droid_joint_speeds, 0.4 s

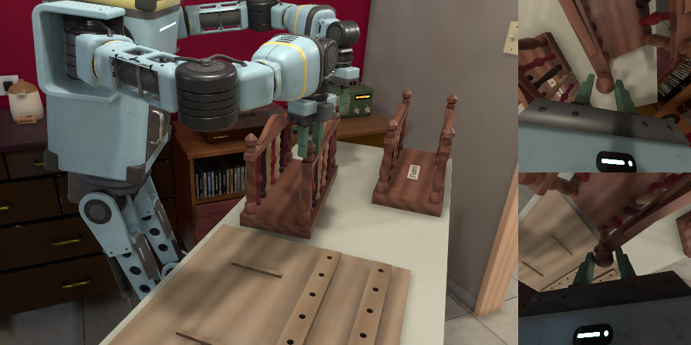R joints 93 43 -82 101 -94 95 101, 461 -217 226, 0 0 -100, 69 73 0, 37. L joints 107 18 -104 66 101 -82 -96, 565 125 228, 1 0 -100, -60 80 0, 37. Torso joints 512. Base. Camera 373 -1125 585, -3 91 -42, 100 4 2

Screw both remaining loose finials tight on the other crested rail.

[0.05, 0.00, -0.06, 0.00, 0.03, -0.03, -2.07, 0.66, 0.09, -0.03, -0.17, 0.01, 0.12, 0.08, 2.09, 0.66, 0.000, 0.000, 0.000, 0.000]
